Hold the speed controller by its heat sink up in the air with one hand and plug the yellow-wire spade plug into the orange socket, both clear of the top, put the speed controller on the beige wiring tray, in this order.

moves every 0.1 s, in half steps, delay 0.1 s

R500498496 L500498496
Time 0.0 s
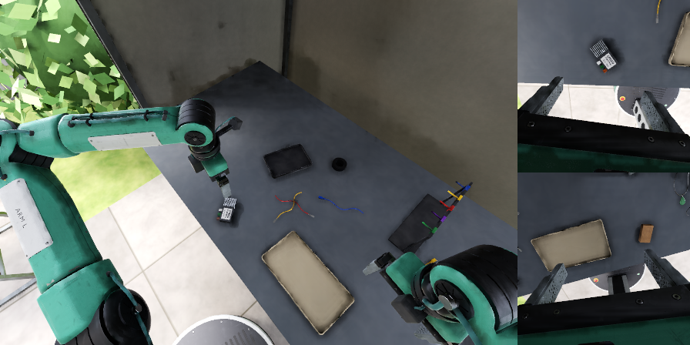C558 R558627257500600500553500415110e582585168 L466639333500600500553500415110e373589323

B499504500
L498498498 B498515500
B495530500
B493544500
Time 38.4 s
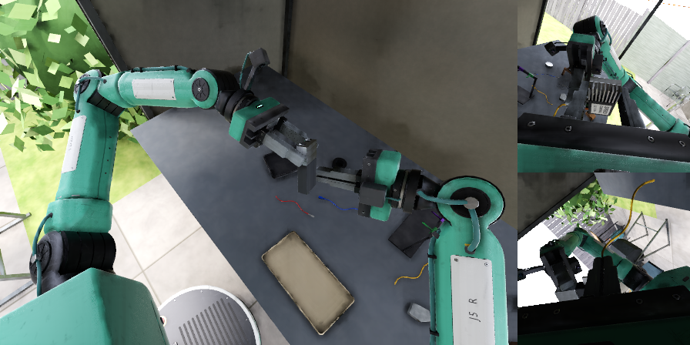C558 R525598310418535546508585449003e561622203 L518580308576513436443465426040e393599375

R486486487498496504500
R486488485485502512500
R488488483482504514500
R488488485485502514500
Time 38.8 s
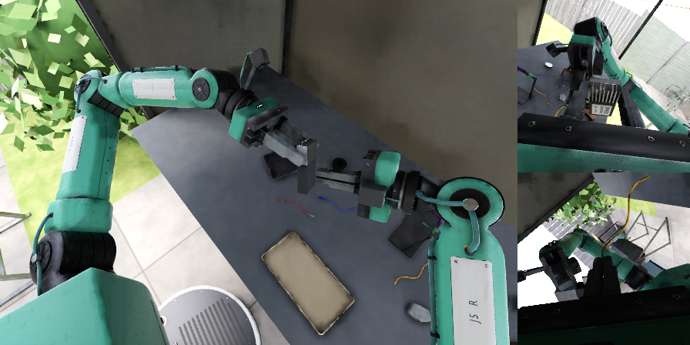C558 R525598309418536546503582443003e561622202 L518580308576512436443464426041e393599375

R488484487500494504500e498498502
R489482489517488494500e499500508
R487480489521486492500e497502508
R487482489518488496500
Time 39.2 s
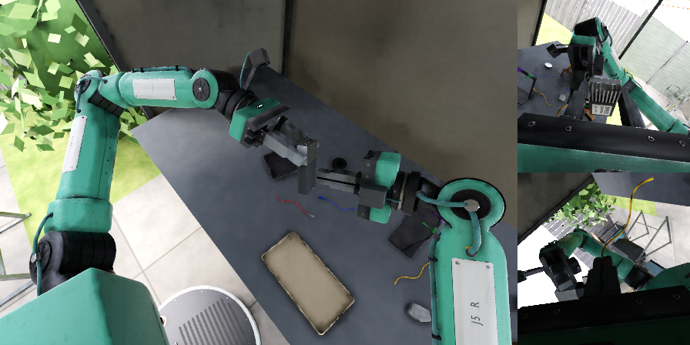C558 R525597309418536546508585448003e561621202 L518579308576512436443464426041e393599375

R486484487502494504500
R488486485485502512500
R488486485482504514500
R488486485487502514500
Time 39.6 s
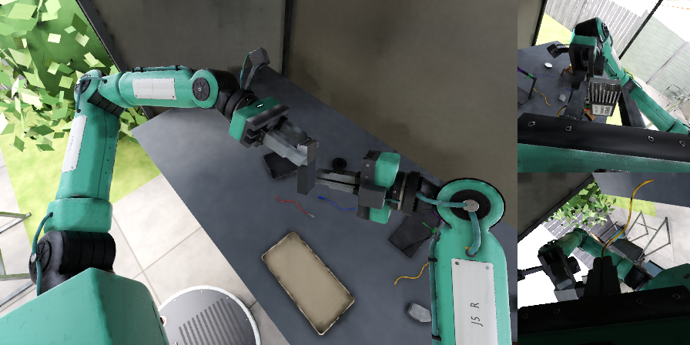C558 R524598309418536546504582443003e561621201 L518579308576512436443464426041e393599375

R488482487501494506500
R488480487516488496500
R487480489519488494500
R487482489516490496500
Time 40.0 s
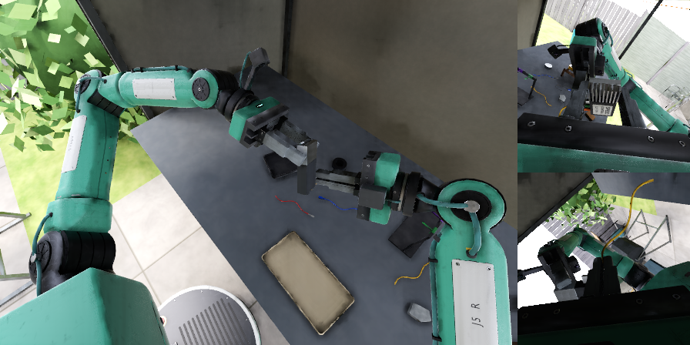C558 R524597308418535545507585447003e561622202 L518579308576512436443464426042e393599375

R489484489502496504500
R488486487489500511500
R488486487485502512500
R488484487489500511500
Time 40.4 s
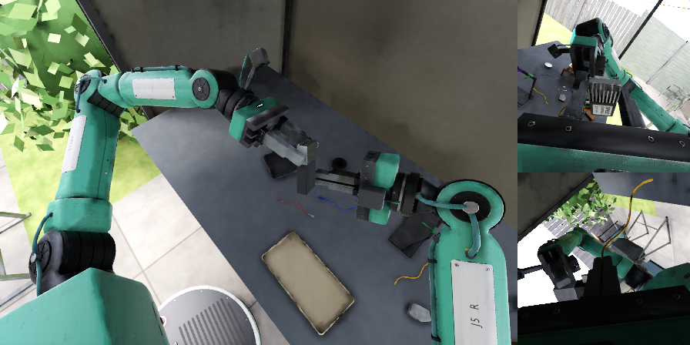C558 R524597308418535545504582443003e561621201 L518579308576512436443464426042e393599375

R489484489500496504500
R491484489510492499500
hold
R491484489
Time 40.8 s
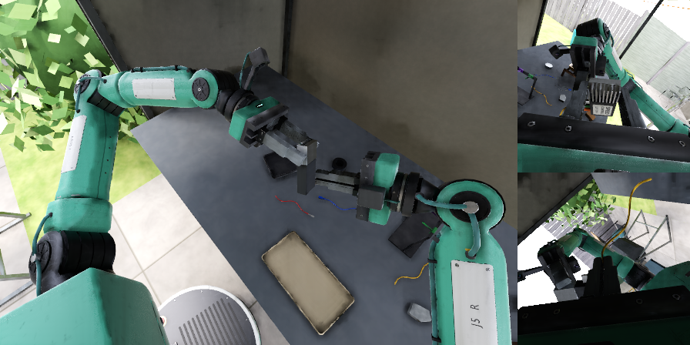C558 R524597308418536545506583445003e561622202 L518579308576512436443465426042e393599375

hold
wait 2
R489482489
hold
R489482489506494501500
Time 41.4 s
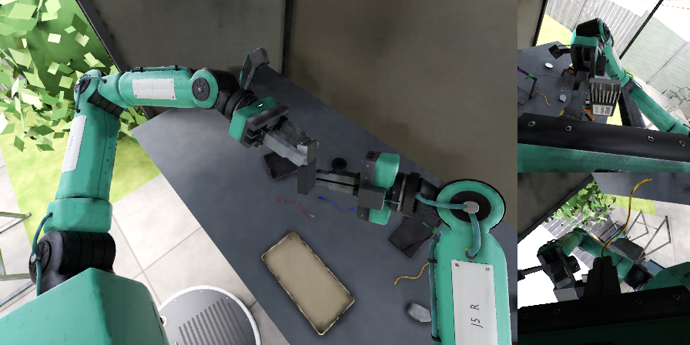C558 R524597308418536545506583445003e561621202 L518579308576512436443465426042e393599375

R489482489510492501500
R488482487501496506500
R488484487489500511500
R488484487485502514500
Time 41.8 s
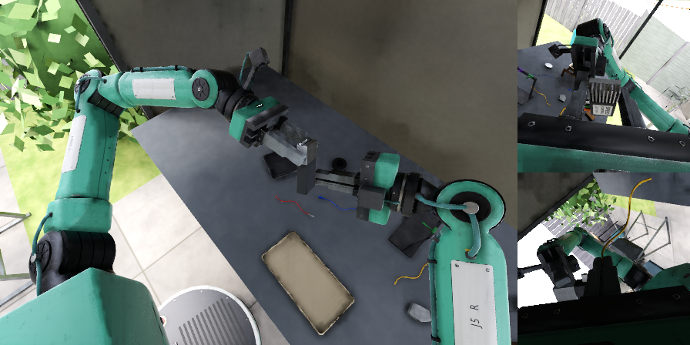C558 R524597308418536545504582442003e561622201 L518579308576512436443464426042e393599375

R488484487487502512500
R491484489500496504500e500496504
R489482491514490496500e497500506
R489482491518488496500e497504508
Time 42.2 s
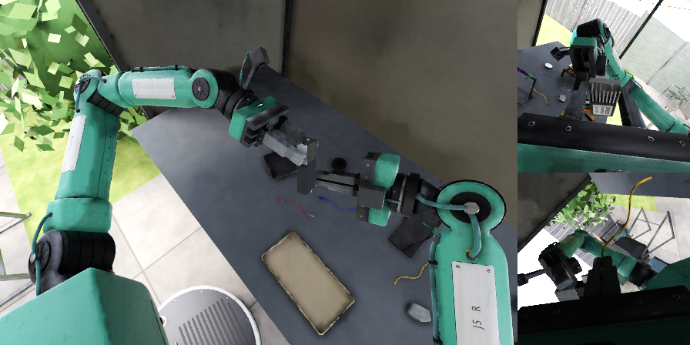C558 R524597308418536545504582442003e561621201 L518579308576512436443465426042e393599375

R489482491514490498500
R491482489504496504500
R490484487495500509500
R490484487493498509500
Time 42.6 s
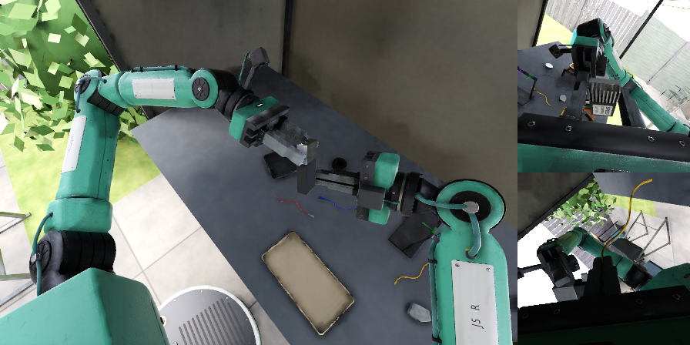C558 R524597308418535546505583445003e561621201 L518579308576512436443465426042e393599375

hold
R489484491500496504500
hold
hold
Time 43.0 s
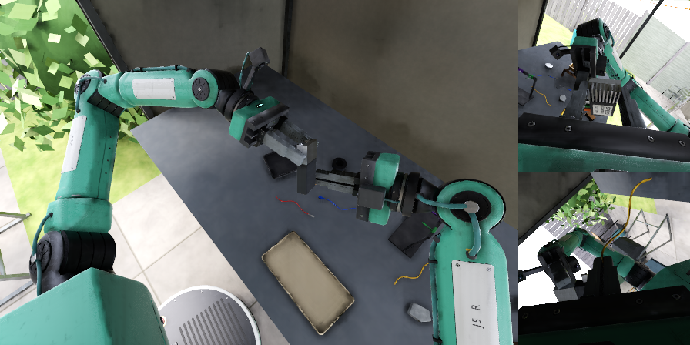C558 R524597308418536545504582443003e561621201 L518579309576512436443465426042e393599375

hold
R493486493504494504500
R496488498508494501500
R498490502510494499500
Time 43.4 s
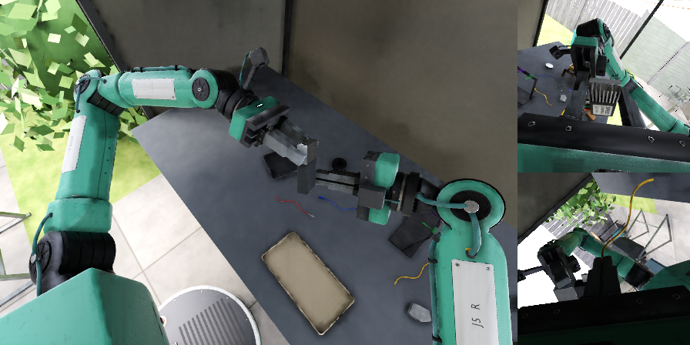C558 R524597309418535545506584446003e561621202 L519580309577512437444466425042e393599375

R498490502510494499500
R500492504508494499500
R500494504508494499500
R503496506508496499500
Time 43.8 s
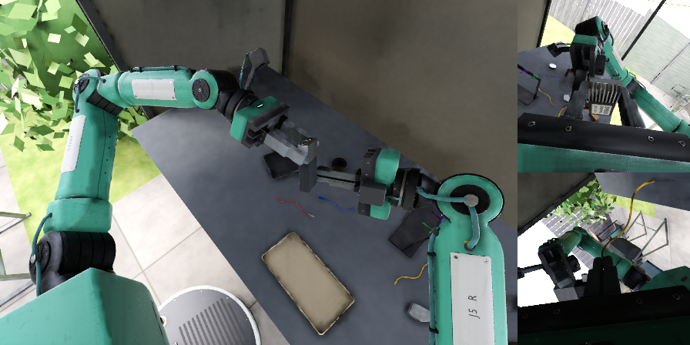C558 R525598311417535544510586450003e560622205 L519580310577514438445467423040e392599375

R503498506508496497500
R505498507508496497500
R505500507508498497500
R504500504506500499500
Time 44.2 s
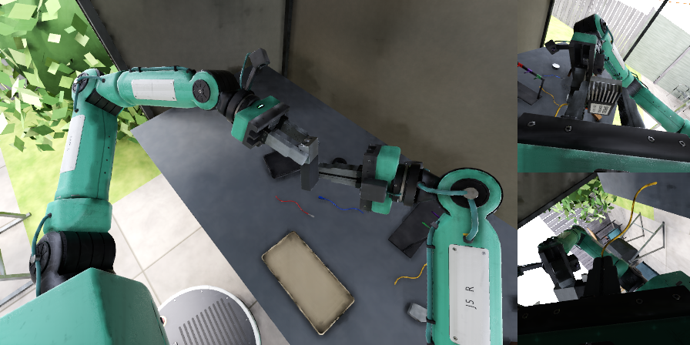C558 R526598313417534544513588455003e559622207 L519581310578514440446468422039e392598374

R502500500
hold
hold
hold
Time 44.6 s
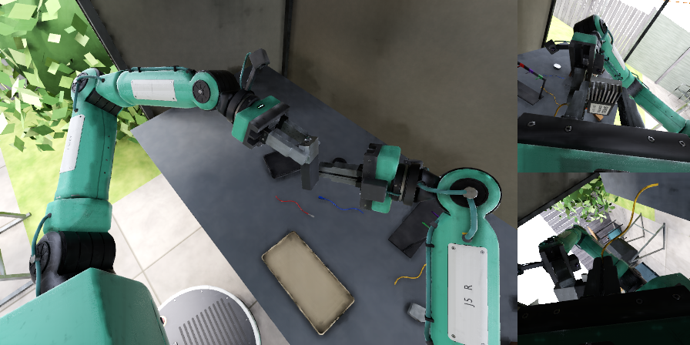C558 R526598313417534544513589456003e559623207 L519581310578515440446469422039e392598374

hold
R500498496
R499498494500502498517
R499498494
R499498494500500500500
hold
